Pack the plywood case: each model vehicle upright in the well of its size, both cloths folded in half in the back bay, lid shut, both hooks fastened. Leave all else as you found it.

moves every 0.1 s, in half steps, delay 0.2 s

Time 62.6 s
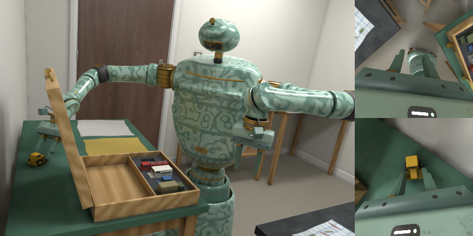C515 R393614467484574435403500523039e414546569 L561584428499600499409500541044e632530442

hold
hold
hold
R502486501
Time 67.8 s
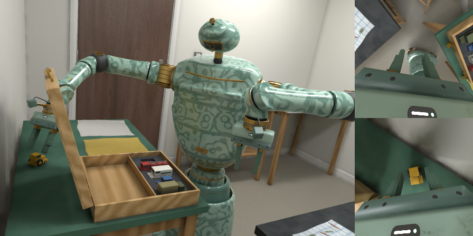C515 R391607463484586452405500532052e415532555 L561584428499600499409500541044e632530442

R502520501
hold
R500498500
hold
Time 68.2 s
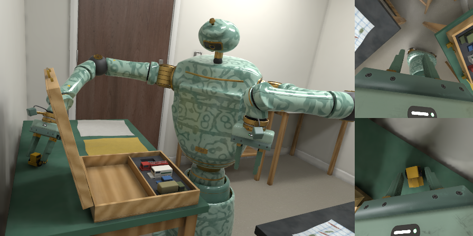C515 R391613462484586451405501532052e415535553 L561584428499600499409500541044e632530442

R500498500500500500497
R502498501500500500496
hold
R500498503500500500497
hold
R500500500500500500497
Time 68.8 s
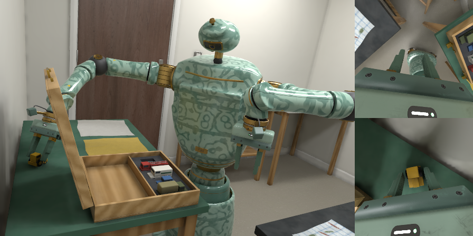C515 R391613462484586451405500532048e415535553 L561584428499600499409500541044e632530442

hold
R500498500500500500497
hold
R502498501500500500497
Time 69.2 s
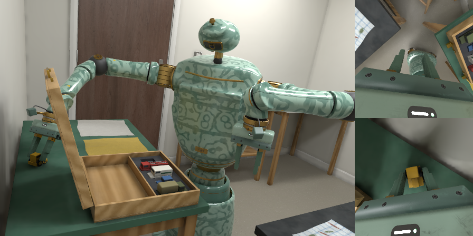C515 R391613462484586451405500532042e415535553 L561584428499600499409500541044e632530442

hold
hold
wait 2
R499472504500508500500
R501442508500518500500
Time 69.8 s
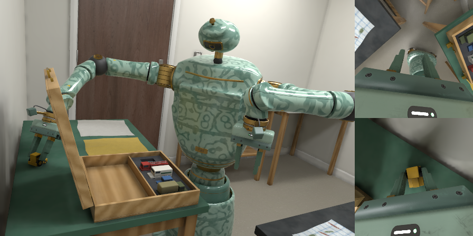C515 R391613462484586451405500532039e415535553 L561584428499600499409500541044e632530442

R513424519500524500500
R529426531500528500500
R555442540500524500500e499480544
R578462545500518500500e498492541
